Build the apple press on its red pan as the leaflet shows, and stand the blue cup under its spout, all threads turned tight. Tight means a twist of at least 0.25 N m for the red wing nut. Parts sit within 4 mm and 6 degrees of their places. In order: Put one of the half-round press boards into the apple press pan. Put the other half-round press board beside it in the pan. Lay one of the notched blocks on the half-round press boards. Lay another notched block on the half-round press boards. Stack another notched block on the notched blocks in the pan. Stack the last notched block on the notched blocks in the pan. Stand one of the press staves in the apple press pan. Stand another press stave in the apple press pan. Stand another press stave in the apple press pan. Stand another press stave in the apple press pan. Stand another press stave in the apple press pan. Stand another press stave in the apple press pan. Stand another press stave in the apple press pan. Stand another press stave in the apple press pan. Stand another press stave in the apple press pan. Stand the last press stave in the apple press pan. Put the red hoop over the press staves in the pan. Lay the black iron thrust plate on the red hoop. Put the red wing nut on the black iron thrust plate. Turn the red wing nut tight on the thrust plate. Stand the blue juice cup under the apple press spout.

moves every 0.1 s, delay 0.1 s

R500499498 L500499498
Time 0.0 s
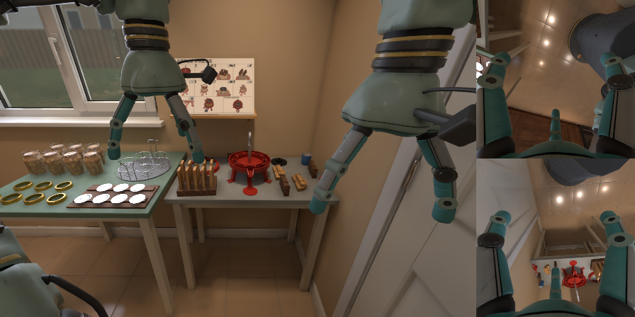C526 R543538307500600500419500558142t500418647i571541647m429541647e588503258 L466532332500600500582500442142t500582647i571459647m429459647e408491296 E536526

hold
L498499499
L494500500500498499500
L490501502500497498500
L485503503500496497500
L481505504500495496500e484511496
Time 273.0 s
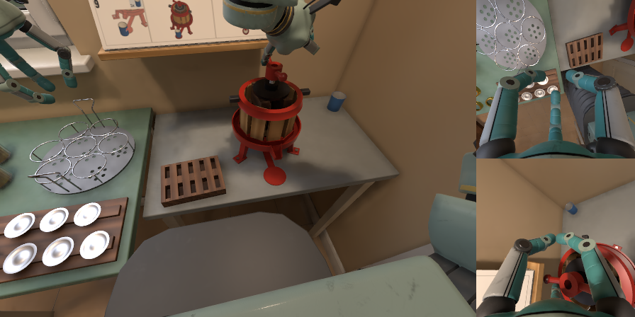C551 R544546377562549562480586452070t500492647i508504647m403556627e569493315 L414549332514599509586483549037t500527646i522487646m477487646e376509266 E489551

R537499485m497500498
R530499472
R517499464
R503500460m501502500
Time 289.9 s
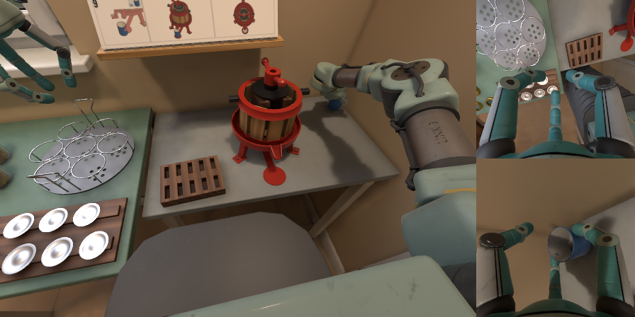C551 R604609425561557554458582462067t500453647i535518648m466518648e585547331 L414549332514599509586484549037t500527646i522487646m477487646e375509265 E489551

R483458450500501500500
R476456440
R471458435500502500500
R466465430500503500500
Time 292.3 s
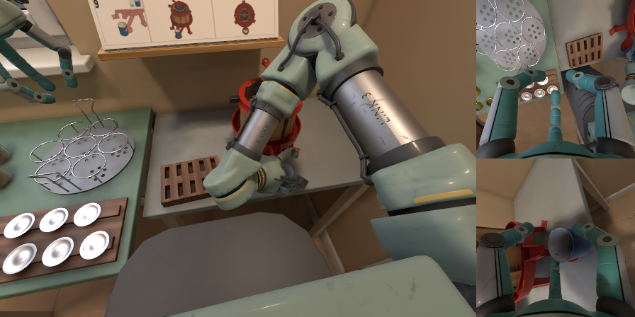C551 R532610329562557554457582462067t500453647i535518648m466518648e534531334 L414549332514599509586484549037t500527646i522487646m477487646e376509266 E489551

hold
hold
hold
R502499500
R503499500
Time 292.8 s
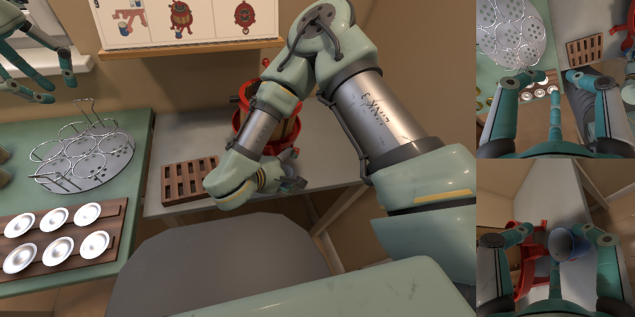C551 R532610329562557554457582462067t500453647i535518648m466518648e534531334 L414549332514599509586483549037t500527646i522487646m477487646e376509266 E489551

hold
hold
hold
R500503502501500498500
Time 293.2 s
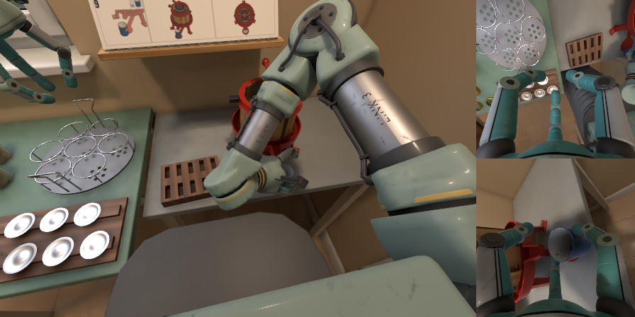C551 R532610329561557554457582462067t500453647i535518648m466518648e534531334 L414549332514599509586483549037t500527646i522487646m477487646e376509266 E489551

R499506505501500497500
R498507509501500497500
R497505512501500498500
R496502515
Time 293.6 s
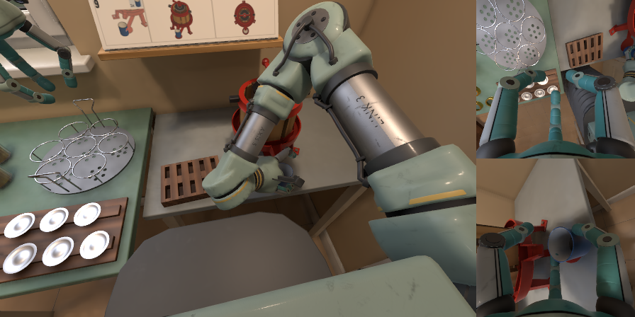C551 R531612332563555555460584463067t500453647i535518648m466518648e532532334 L414549332514599509586483549037t500527646i522487646m477487646e376509266 E489551

R496501517
R496500516
R497501514500500500500
R499501509
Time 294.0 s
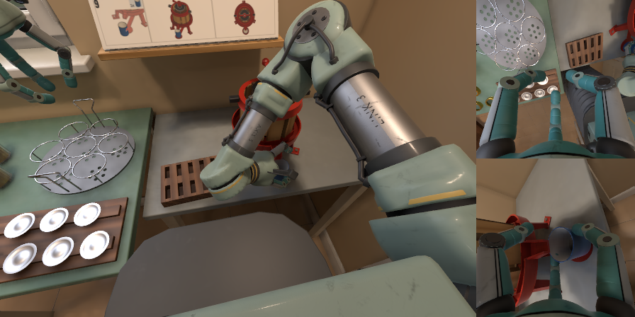C551 R530613337564554555460584463067t500453647i535518648m466518648e533531334 L414549332514599509586483549037t500527646i522487646m477487646e376509266 E489551

hold
hold
hold
Ri504502500m494503500
Ri507504500m492505500
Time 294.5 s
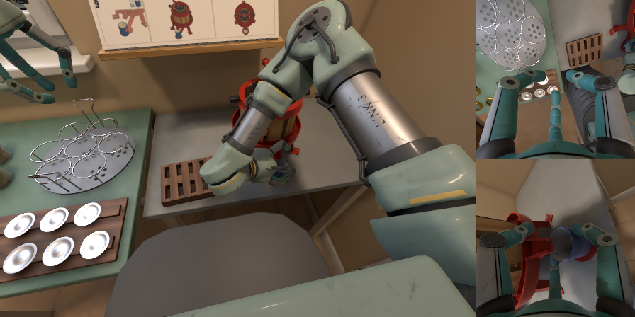C551 R530613339564554555460584463067t500453647i535517648m467517647e533531334 L414549332514599509586483549037t500527646i522487646m477487646e376509266 E489551

Ri508505500m492505500
Ri505503500
Ri500502499m500501499
Ri497501499
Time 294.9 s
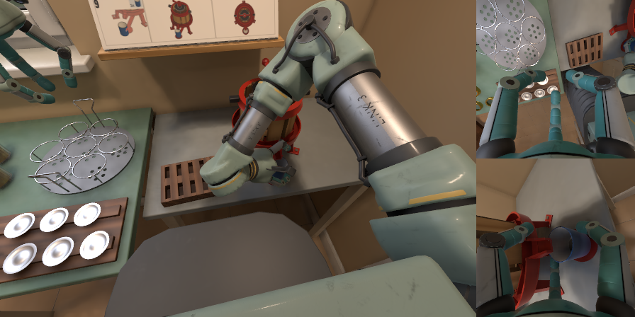C551 R530613339564554555460584463077t500453647i541522648m459522647e533532334 L414549332514599509586483549037t500527646i522487646m477487646e376509266 E489551

Rm502500499
Rm501501500
hold
Ri500500499
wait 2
R495489495i502502500m498501500
R491478490
R491462484498499503500
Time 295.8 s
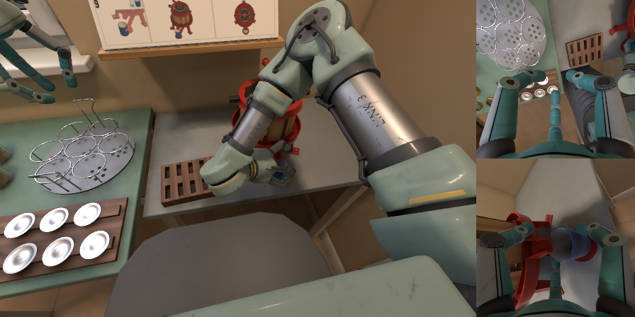C551 R529612338564554555460584463077t500453647i540523646m460523647e532530333 L414549332514599509586484549037t500527646i522487646m477487646e376509266 E489551

R499451481496498506500
R518442484494498510500
R537438489493497511500
R551438494492496510500
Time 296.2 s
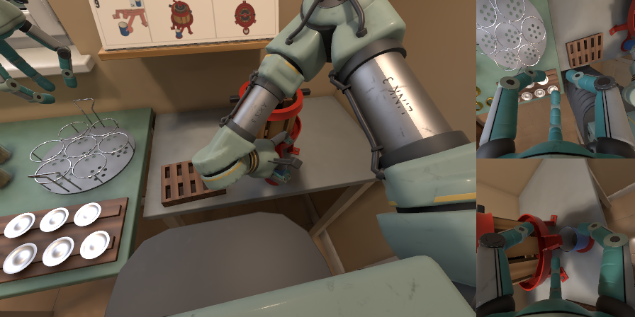C551 R530596333558561553455579458078t500453647i541524647m459524647e546514330 L414549332514599509586483549037t500527646i522487646m477487646e376509266 E489551

R556439497490495508500
R555439498487495504500
R552440498485495501500
R547449497487496499500
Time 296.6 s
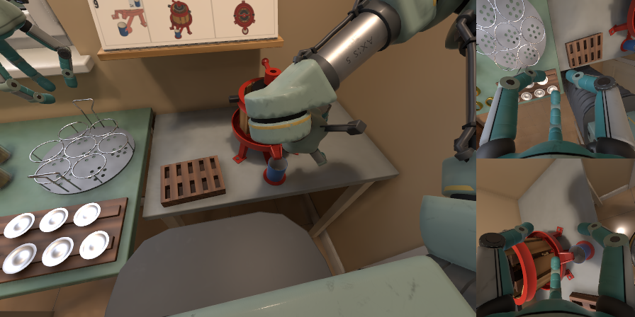C551 R547576332550572548452569446078t500453647i541524647m459523647e581499315 L414549332514599509586484549037t500527646i522487646m477487646e375509266 E489551

R541463497491497499500
R527479497
R514490498
hold
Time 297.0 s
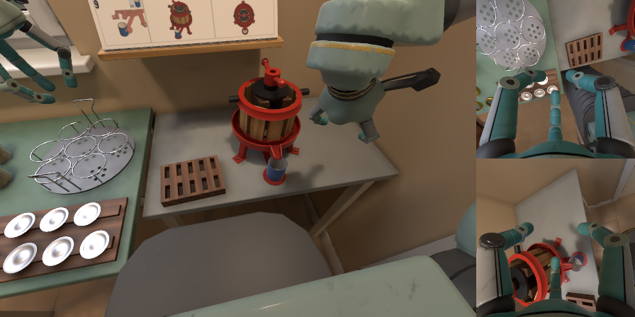C551 R559564331548577542454563438078t500453647i541524647m459523647e597495304 L414548332514599509586483549037t500527646i522487646m477487646e375509266 E489551

hold
hold
hold
hold
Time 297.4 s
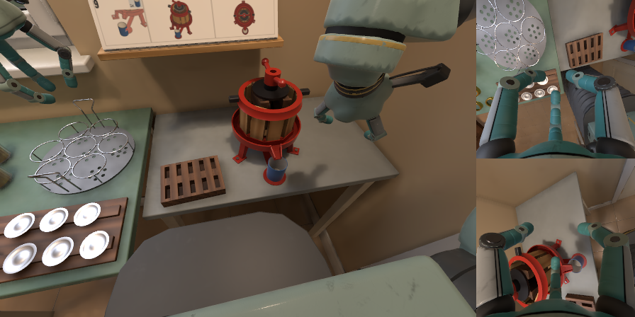C551 R560564331549576542454563438078t500453647i541524647m459523647e597495303 L414549332514599509586484549037t500527646i522487646m477487646e376509266 E489551

hold
hold
hold
hold
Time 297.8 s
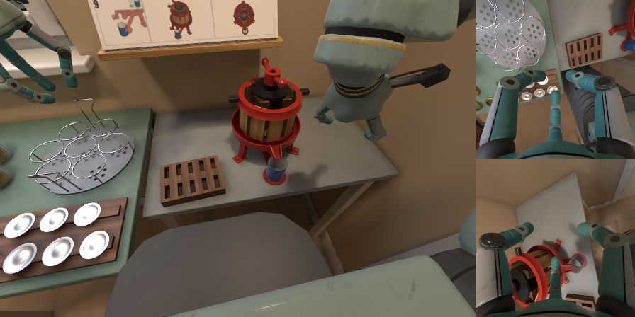C551 R560564331549576542454564438078t500453647i541524647m459523647e597495303 L414549332514599509586484549037t500527646i522487646m477487646e376509266 E489551

hold
hold
hold
hold
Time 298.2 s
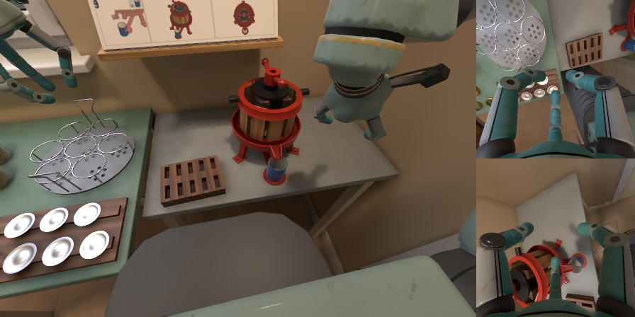C551 R560564331549576542454564438078t500453647i541524647m459523647e597495303 L414549332514599509586484549037t500527646i522487646m477487646e376509266 E489551

done
